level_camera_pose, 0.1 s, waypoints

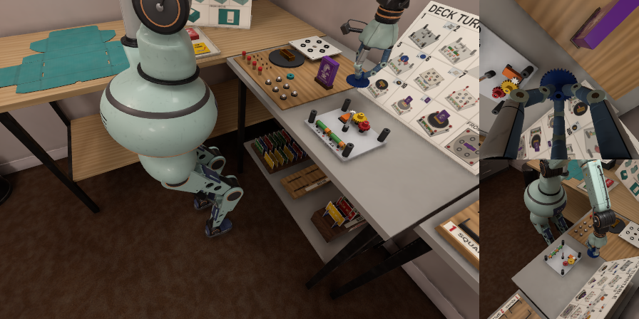R 384 371 662, 1 100 1, 78 -1 62, 12, tips 0 -15 146, 12 7 146, -11 7 146. Base. Camera 1278, 1 77 64, 100 -2 0
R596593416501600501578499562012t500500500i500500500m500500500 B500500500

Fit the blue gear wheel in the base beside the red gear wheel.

R591590399501600500590499543000t500510495i489492494m512493493
